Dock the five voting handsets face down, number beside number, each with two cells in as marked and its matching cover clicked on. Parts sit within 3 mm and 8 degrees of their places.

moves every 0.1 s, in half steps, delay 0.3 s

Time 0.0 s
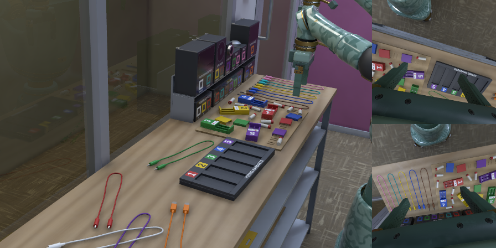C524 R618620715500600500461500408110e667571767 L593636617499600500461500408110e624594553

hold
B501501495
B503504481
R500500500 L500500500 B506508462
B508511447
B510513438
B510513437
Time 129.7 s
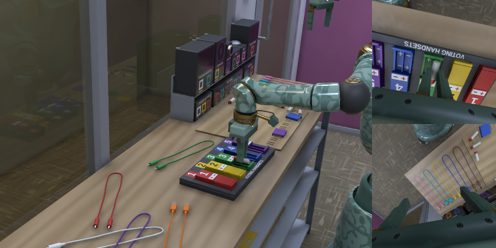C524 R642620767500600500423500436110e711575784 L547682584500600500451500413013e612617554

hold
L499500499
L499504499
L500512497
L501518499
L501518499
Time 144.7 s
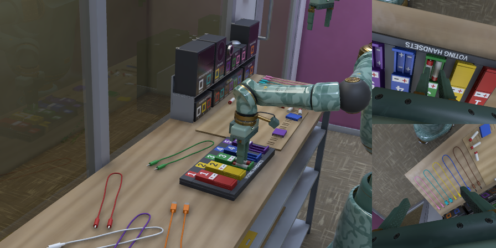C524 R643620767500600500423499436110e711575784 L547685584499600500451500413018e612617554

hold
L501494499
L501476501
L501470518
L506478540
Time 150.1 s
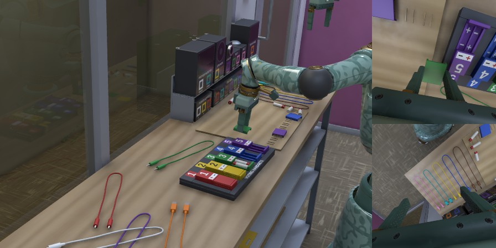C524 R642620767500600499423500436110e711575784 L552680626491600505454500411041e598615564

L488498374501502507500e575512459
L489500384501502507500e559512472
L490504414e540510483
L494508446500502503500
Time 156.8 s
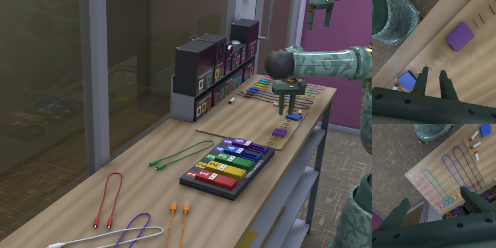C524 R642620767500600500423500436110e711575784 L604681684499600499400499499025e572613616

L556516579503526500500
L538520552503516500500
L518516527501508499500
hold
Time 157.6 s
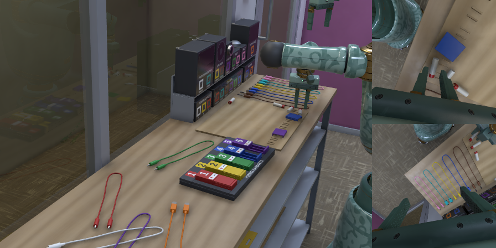C524 R642620767500600500423500436110e711575784 L619685704500600499402500522025e576617648

L503524503
L501518501
L501512499
L500508500
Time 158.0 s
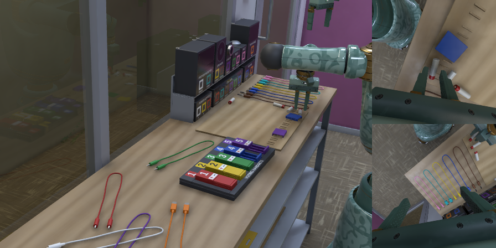C524 R642620767500600500423500436110e711575784 L619689705499600500403499523025e576619648

hold
hold
hold
L501498499501500499483
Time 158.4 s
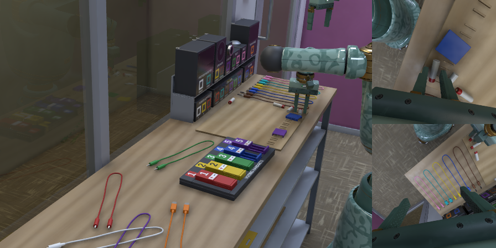C524 R642620767500600500423500436110e711575784 L619690705499600500403499523025e576621648

hold
L501500499500500500500
hold
hold
L500498500500500500495
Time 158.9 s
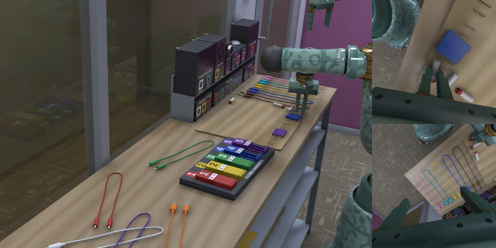C524 R642620767500600500423500436110e711575784 L619690705500600501403500523013e576621648

L500498500500500500504
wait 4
L501474499
L499452496500498500500
L489450483500494500500
L475464463500488500500
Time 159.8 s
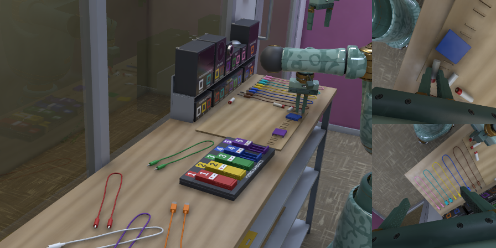C524 R642620767500600500423500436110e711575784 L619688705500600500403500523013e576620648

L452478432500476500500
L437488405499466499500
L427494389499460499500
L421498384499458501500
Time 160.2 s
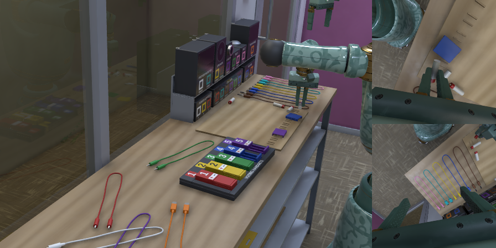C524 R642620767500600499423500436110e711575784 L615681700500600501401499517013e573613638

L420500382499458501500
L420500382497458500500
L423500380497458500500
L427502378499458501500
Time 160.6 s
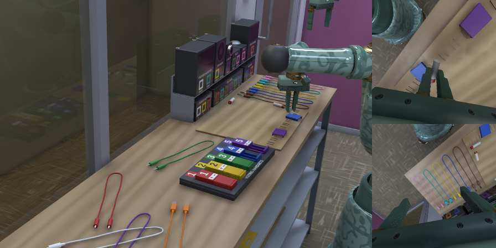C524 R642620767500600499423500436110e711575784 L599680678500600501401500488013e573612607

L432502375499458501500
L434500371499456501500
L435500370499456501500
L435500370497458500500
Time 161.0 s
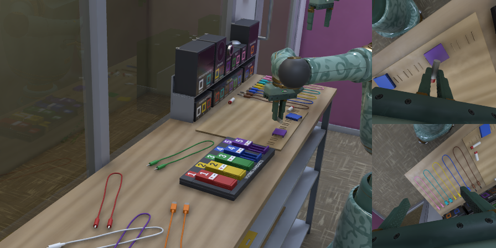C524 R642620767500600499423500436110e711575784 L582680650500600501410500456013e586614578

L435500373497458500500
L432500373499458501500
L435502375499458501500e554506463
L440504385499462501500e537510477
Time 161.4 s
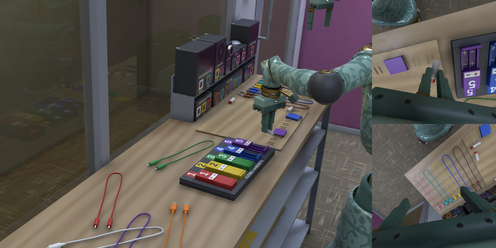C524 R642620767500600499423500436110e711575784 L568680624500600501427501431013e603616560

L454508411499470501500
L470512442497482500500
L486510472497492500500
hold
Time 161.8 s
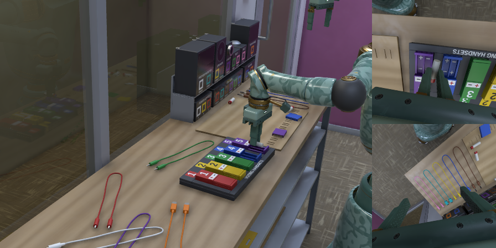C524 R642620767500600500423500436110e711575784 L557680603500600501446501416013e612617555

hold
hold
L497500500
L496502499
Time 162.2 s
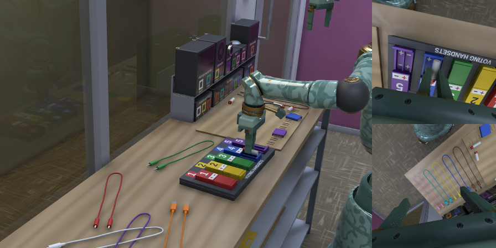C524 R642620767500600500423500436110e711575784 L554682598500600500451500413013e612617555

L497502500
L500504500
L500510500
L500516500
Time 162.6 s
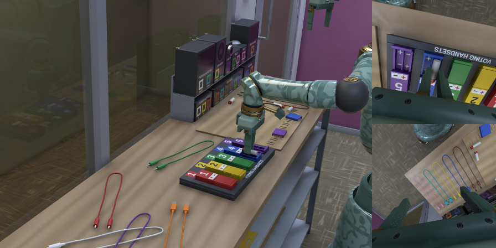C524 R642620767500600500423500436110e711575784 L554683598500600500451500413013e611617555

L500518500
L501518499
L501516499
hold
